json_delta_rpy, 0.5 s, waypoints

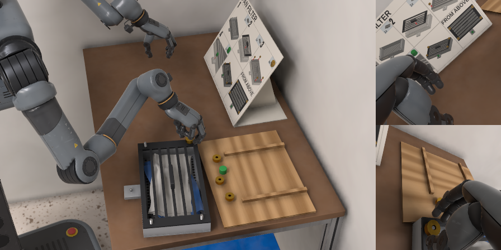R 522 -222 74, 1 0 -100, 67 -74 0, 31, tips 16 23 123, 26 70 124, 6 71 124, -13 40 61. L 573 131 154, -1 2 -100, -95 32 2, 46, tips 17 -16 124, 26 -78 125, 6 -78 125, -15 -78 121. Base. Camera -51 -1448 1307, 32 68 -66, 90 -43 -1

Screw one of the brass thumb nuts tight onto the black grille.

{"right": {"position": {"x": -0.7, "y": 0.5, "z": -1.8}, "rotation": {"roll": 0.0, "pitch": 0.0, "yaw": 5.8}, "grip": 0.34, "thumb": {"thumb_x": 1.0, "thumb_y": -0.9, "thumb_z": 0.8}, "index": {"index_x": 0.5, "index_y": 0.7, "index_z": 0.0}, "middle": {"middle_x": 0.0, "middle_y": 0.6, "middle_z": 0.0}, "ring": {"ring_x": 0.0, "ring_y": 0.1, "ring_z": 4.9}}, "left": {"position": {"x": 0.3, "y": -0.1, "z": 0.3}, "thumb": {"thumb_x": -0.1, "thumb_y": 0.9, "thumb_z": 0.2}, "index": {"index_x": 0.1, "index_y": -0.2, "index_z": 0.0}, "middle": {"middle_x": 0.0, "middle_y": -0.5, "middle_z": -0.7}, "ring": {"ring_x": 0.2, "ring_y": -0.2, "ring_z": 0.0}}}
